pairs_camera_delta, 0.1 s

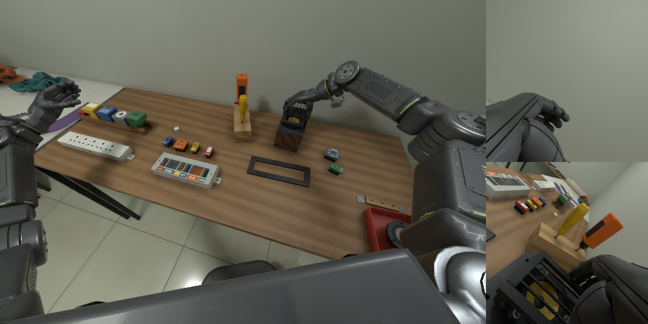R 210 -187 641, -10 54 84, -92 -36 13, 78, tips 13 -5 104, 18 86 104, 4 86 105, -11 85 102, -23 80 90. L -508 -207 486, 85 -45 26, 52 79 -33, 68, tips 13 1 105, 18 -79 106, 3 -79 105, -11 -80 102, -23 -80 90. Base. Camera 525, 0 -60 -80

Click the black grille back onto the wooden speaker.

R: position x=+0 y=-2 z=-2 rotation rx=+0.1 ry=+0.0 rz=+0.0 grip=-15 thumb thumb_x=+0 thumb_y=+5 thumb_z=+1 index index_x=+0 index_y=-4 index_z=+1 middle middle_x=+0 middle_y=-1 middle_z=+0 ring ring_x=+0 ring_y=-2 ring_z=+0 little little_x=+0 little_y=+1 little_z=+0 | L: position x=+0 y=+0 z=-1 grip=-1 thumb thumb_x=+0 thumb_y=+0 thumb_z=+0 index index_x=+0 index_y=-1 index_z=+0 middle middle_x=+0 middle_y=+0 middle_z=+0 ring ring_x=+0 ring_y=-1 ring_z=+0 little little_x=+0 little_y=-1 little_z=+0 | base forward=+0 left=+0 turn_left=+0.0
